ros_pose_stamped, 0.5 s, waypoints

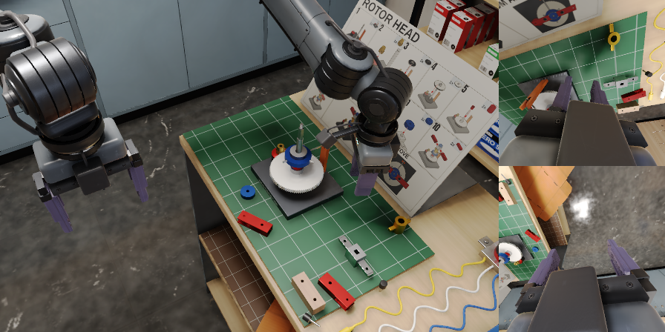R 313 -168 1127, 0 0 -100, 0 -100 0, 94. L 343 281 948, 0 0 -100, 89 -45 0, 38. Base. Camera 728 -167 1619, -58 31 -75, 48 88 0
right_pose: {position: {x: 0.3129, y: -0.1681, z: 1.1270}, orientation: {x: 1.000, y: 0.000, z: 0.000, w: 0.000}}
right_gripper: {position: 0.0940}
left_pose: {position: {x: 0.3433, y: 0.2812, z: 0.9482}, orientation: {x: 0.852, y: 0.524, z: -0.002, w: 0.001}}
left_gripper: {position: 0.0380}
base: {forward: 0.0000, left: 0.0000, turn_left: 0.000}

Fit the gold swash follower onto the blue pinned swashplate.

right_pose: {position: {x: 0.3131, y: -0.1681, z: 1.1270}, orientation: {x: 1.000, y: 0.000, z: 0.000, w: 0.000}}
left_pose: {position: {x: 0.4212, y: 0.3311, z: 0.9152}, orientation: {x: 0.726, y: 0.688, z: 0.000, w: 0.000}}
base: {forward: 0.0000, left: 0.0002, turn_left: 0.000}
